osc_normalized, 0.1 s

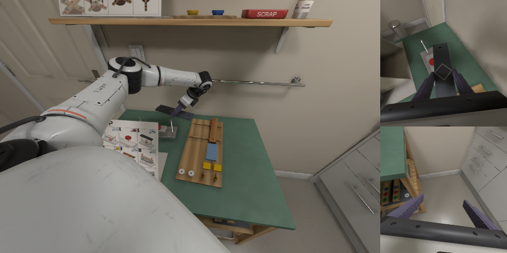R 395 -357 790, 70 12 -71, 17 -99 0, 128. L 521 514 955, -17 58 -80, 96 28 0, 56. Base. Head 42 42. Camera 132 56 1377, 55 50 -67, 67 -74 0

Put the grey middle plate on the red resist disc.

[0.000, 0.000, 0.000, 0.000, 0.000, 0.000, -1.00, -0.053, 0.047, -0.001, 0.007, 0.009, 0.108, 0.26, 0.000, 0.000, 0.000, 0.000, 0.000]
